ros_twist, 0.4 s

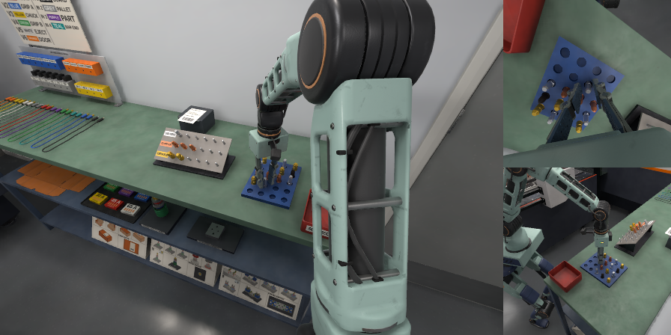R 522 -1 40, 0 1 -100, -28 96 1, 27. Base. Camera 3 123 562, 74 -11 -66, -15 -99 0

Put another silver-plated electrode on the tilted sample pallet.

twist: {linear: {x: 0.000, y: 0.000, z: 0.002}, angular: {x: 0.00, y: 0.00, z: 0.00}}
gripper: {position: 0.000}
cmd_vel: {linear: {x: 0.000, y: 0.000}, angular: {z: 0.000}}
